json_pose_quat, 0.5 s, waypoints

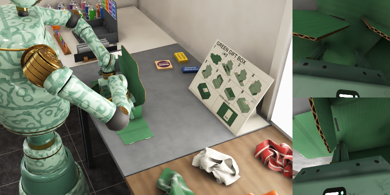R 414 -80 843, 28 0 -96, 2 100 0, 2. L 386 83 837, -1 -28 -96, 100 -3 0, 85. Base. Camera -76 -1302 1903, 34 73 -59, 90 -43 -1
{"right": {"position": [0.414, -0.080, 0.843], "rotation": [0.142, 0.009, 0.990, 0.001], "gripper": 0.002}, "left": {"position": [0.386, 0.083, 0.837], "rotation": [0.100, 0.711, 0.688, -0.103], "gripper": 0.085}, "base": [0.000, 0.000, 0.000]}

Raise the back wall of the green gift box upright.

{"right": {"position": [0.413, -0.078, 0.830], "rotation": [0.131, 0.009, 0.991, 0.006], "gripper": 0.000}, "left": {"position": [0.387, 0.085, 0.887], "rotation": [0.096, 0.706, 0.694, -0.102], "gripper": 0.086}}
